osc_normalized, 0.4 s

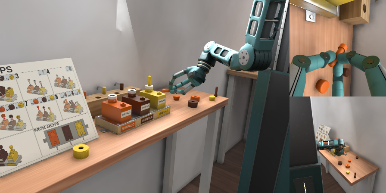R 176 -358 77, 60 -54 -59, -16 -80 57, 6, tips 0 -13 152, 7 4 149, -11 7 152. Base. Camera 854 586 397, -47 -83 -30, -87 48 4

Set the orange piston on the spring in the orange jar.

[0.067, 0.060, 0.089, -0.164, 0.252, 0.334, 1.00, 0.000, 0.000, 0.000, 0.000, 0.000, 0.000, 0.000, 0.000, 0.000, 0.000, 0.000, 0.000]
